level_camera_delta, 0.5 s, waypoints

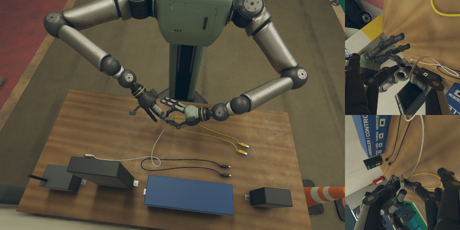R -22 763 385, 65 61 -46, -37 78 51, 4, tips 0 -12 145, 23 77 145, 0 10 146, -23 77 145. L 3 767 386, -91 40 7, 24 67 -70, 10, tips 0 13 144, 23 -89 140, 0 -14 146, -23 -89 140. Base. Camera 1724, 2 88 47, 100 -2 0

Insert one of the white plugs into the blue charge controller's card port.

R499500500500500500506t500496500i500502499m500503500r500502499 L500500500500500500490t500480490i500508503m500533481r500508504 B500500500
